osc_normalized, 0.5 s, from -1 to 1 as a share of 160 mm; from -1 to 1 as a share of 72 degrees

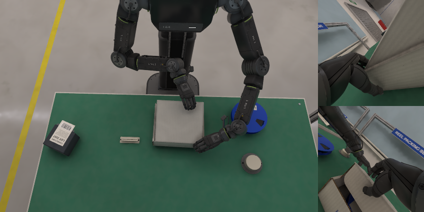R 405 65 145, 43 20 -88, 80 37 47, 34, tips 12 18 104, 18 64 105, 3 64 105, -11 64 102, -23 66 92. L 576 123 50, 15 -43 -89, -39 80 -45, 64, tips 13 -1 105, 17 -77 105, 4 -78 105, -11 -78 102, -23 -78 91. Base. Camera 891 -56 1194, -41 -3 -91, -4 100 -1

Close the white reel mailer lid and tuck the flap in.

[-0.018, 0.004, -0.147, -0.026, 0.058, -0.001, 0.50, 0.006, -0.013, 0.011, 0.000, -0.006, -0.003, 0.000, 0.000, 0.000, 0.000, 0.000, 0.000, 0.000, 0.000, 0.000, 0.000, 0.000, 0.000, 0.000, 0.000, 0.000, -0.56, 0.000, 0.000, 0.000, 0.006, -0.001, 0.004, 0.000, 0.000, 0.000, 0.000, 0.000, 0.000, 0.000, 0.000, 0.000, 0.000, 0.000, 0.000]
